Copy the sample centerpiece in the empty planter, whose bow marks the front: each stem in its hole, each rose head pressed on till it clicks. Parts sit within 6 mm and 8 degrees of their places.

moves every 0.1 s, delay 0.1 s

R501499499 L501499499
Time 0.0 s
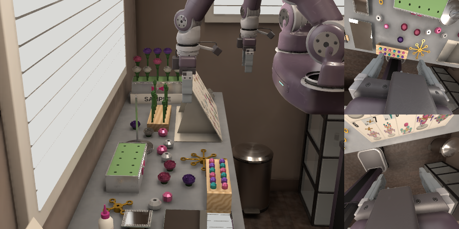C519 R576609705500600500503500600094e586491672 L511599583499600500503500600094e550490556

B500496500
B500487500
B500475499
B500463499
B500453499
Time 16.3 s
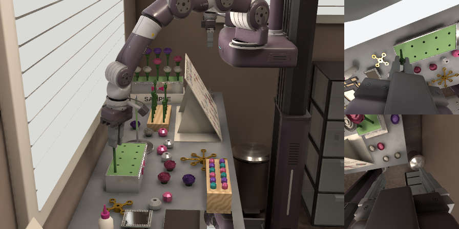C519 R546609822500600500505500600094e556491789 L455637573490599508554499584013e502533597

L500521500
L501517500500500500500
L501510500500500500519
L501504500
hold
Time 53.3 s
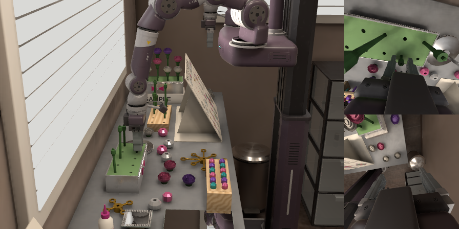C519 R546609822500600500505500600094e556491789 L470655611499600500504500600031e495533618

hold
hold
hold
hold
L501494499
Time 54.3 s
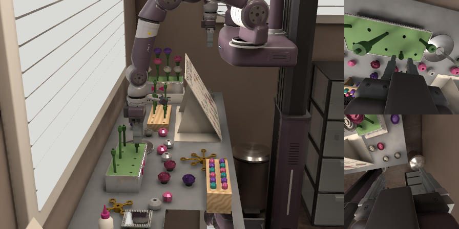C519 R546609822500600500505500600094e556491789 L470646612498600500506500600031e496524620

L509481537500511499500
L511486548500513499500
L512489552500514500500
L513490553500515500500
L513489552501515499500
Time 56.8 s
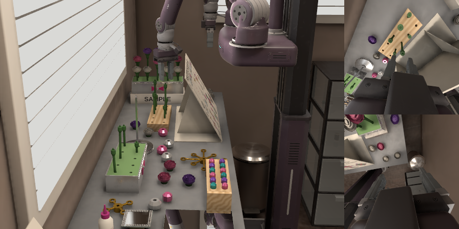C519 R546609822500600500505500600094e556491788 L492625722500600500589500546031e519511692

hold
L501499499
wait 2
L501506500
L501513502
L500518502
L500520501
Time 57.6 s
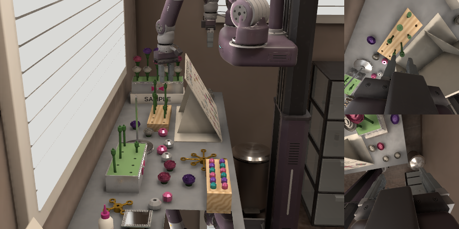C519 R546609822500600500505500600094e556491788 L492629722500600500589500546031e518515693

L501518500
L501513500
L500506499
hold
L501499499
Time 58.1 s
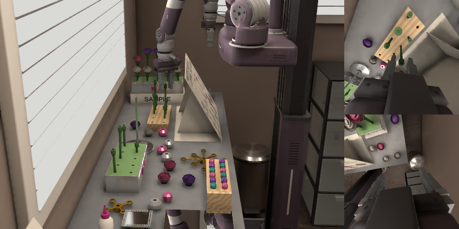C519 R546609822500600500505500600094e556491788 L492636723500600500589500546031e517520695

L501499499500500500469
hold
hold
hold
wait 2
L501493499
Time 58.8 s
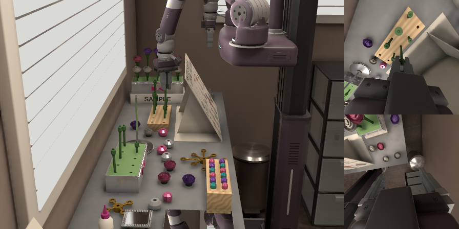C519 R546609822500600500505500600094e556491788 L492636723500600500589500546014e517520695

L501485499
L501475499
L501467499
L501461499
L501458499
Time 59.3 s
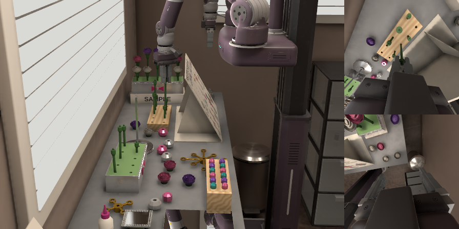C519 R546609822500600500505500600094e556491788 L492625723500600501589500546014e520509692

L501453498
L499448496499499500500
L496447488499497500500
L494451478499494499500
L490461467500491499500
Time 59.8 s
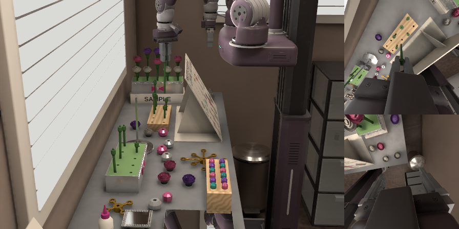C519 R546609822500600500505500600094e556491789 L491599720499600501588500548014e526492682

L486471457500488500500
L484480451499487500500
L484485449499486500500
L483488448499486500500
L483489448499486500500
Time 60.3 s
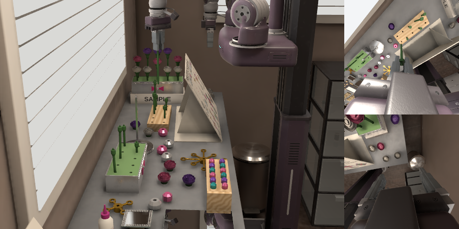C519 R546609822500600500505500600094e556491789 L483587697500600501575499567014e526482666

L483488447499486500500
L483488447499486500500
L483488447499486500500
L483489448499486500500
L483489448499486500500
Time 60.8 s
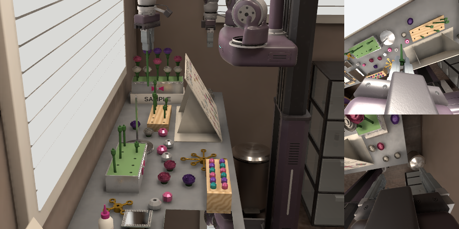C519 R546609822500600500505500600094e556491789 L474581670500600501556499583014e525479652

L483488447499486500500
L482488447499486500500
L482489447499486500500
L482489447499486502500
L482489447499486504500
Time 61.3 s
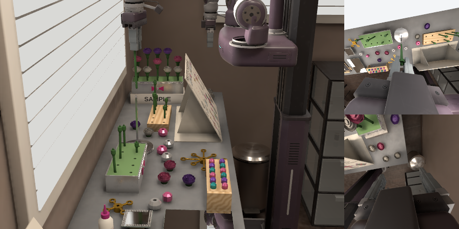C519 R546609822500600500505500600094e556491789 L465575643500600501533499594014e522479640

L482490447498486505500
L482495447498486505500
L484509451499487503500
L487525459499489501500
L492540472500492498500
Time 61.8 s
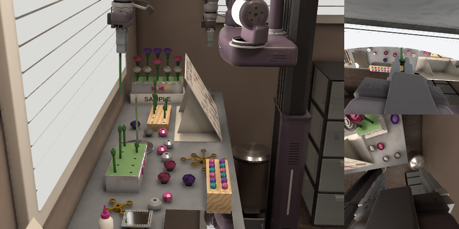C519 R546609822500600500505500600094e556491789 L456575617494600499510501600014e517484629

L497550486501496496500
L501554495501499496500
L502554499500500497500
L502549499
L502544499
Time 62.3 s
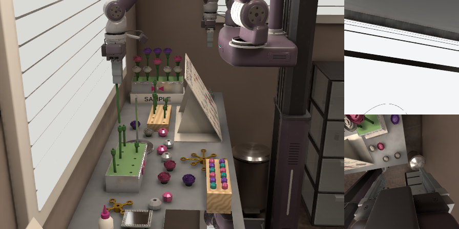C519 R546609822500600500505500600094e556491789 L455601612501600500505500600014e504500625

L501536499
L501529500
L501521500
L502515499
L501507499
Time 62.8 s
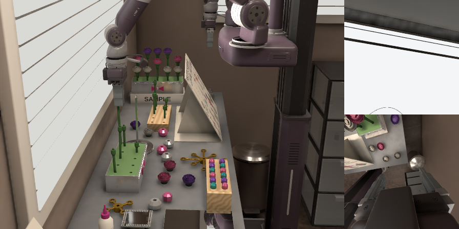C519 R546609822500600500505500600094e556491789 L455617612500600500505500600014e499509624

L501502499
hold
hold
hold
L503503499
L505507499
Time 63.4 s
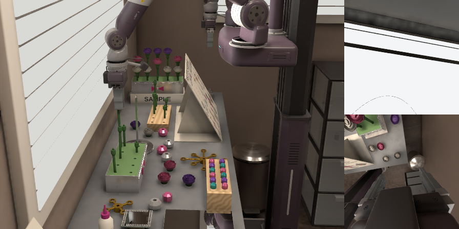C519 R546609822500600500505500600094e556491789 L455619612500600500505500600014e499509623

L505510499
L502510499
L501510499
L501509499
L501506500
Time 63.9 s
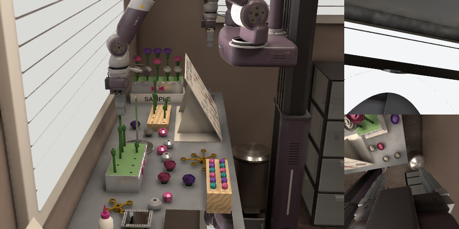C519 R546609822500600500505500600094e556491789 L456625611500600500505500600014e498513623

hold
hold
hold
Re500500499 L502506498501500501500e496502496
L502513497502500501500
L502520497
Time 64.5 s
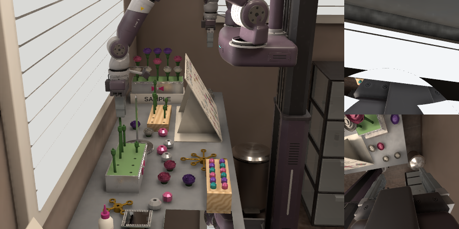C519 R546609822500600500505500600094e556491789 L456627611500600501505499600014e496515622

L501521498
L501517500
L501510500500500501518
L501504500
hold
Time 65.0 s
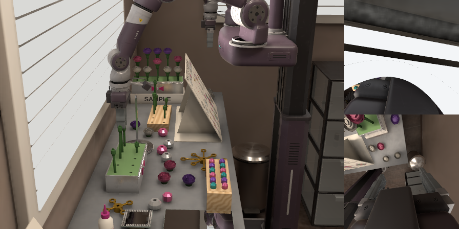C519 R546609822500600500505500600094e556491788 L456635611499600502505498600032e495521621

hold
hold
hold
L501494499
L501488499
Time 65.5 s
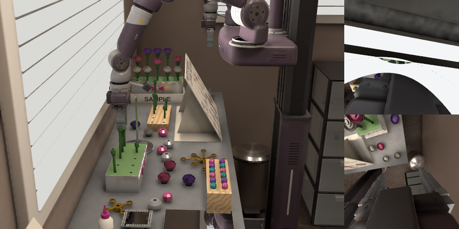C519 R546609822500600500505500600094e556491788 L456635611499600502505498600032e495520621

L501481499
L501474499
L502466501
L503462505500502499500
L507461516500506499500
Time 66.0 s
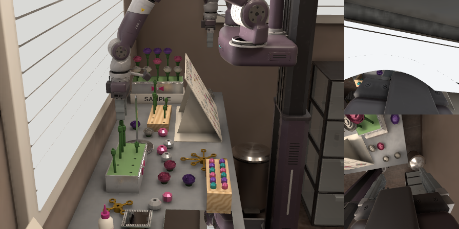C519 R546609822500600500505500600094e556491788 L456622611498600502505499600032e499509623

L511464528500511499500
L515477538500515500500
L518491545500517500500
L519501548500518499500
L520505548501519499500
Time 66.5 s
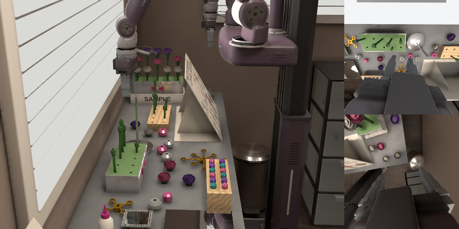C519 R546609822500600500505500600094e556491788 L463610630499600501528500596032e505497635

L519506547501519500500
L519505547501519500500
L520505548500519500500
L520505548500519500500
L519506548501519499500
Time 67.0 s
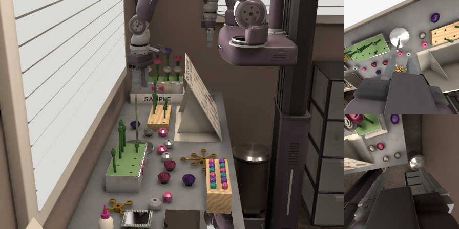C519 R546609822500600500505500600094e556491788 L472614655499600500559500581032e507496652

L518506548501519499500
L519506548501519500500
L519505548501519500500
L519505548501519500500
L519506548501519500500
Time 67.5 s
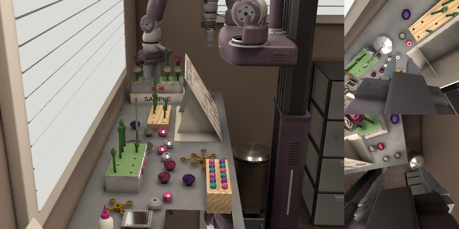C519 R546609822500600500505500600094e556491788 L481617681500600500583500556032e512498669

L519509547501518500500
L518512546501518500500
L516522541501516499500
L513533533501513499500
L509539521501509500500
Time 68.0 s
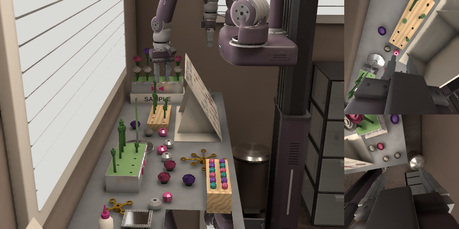C519 R546609822500600500505500600094e556491788 L490625705500600499596500528032e515508685

L505538511501505501500
L503534504
L502528500
L501520499501500500500
L501513499
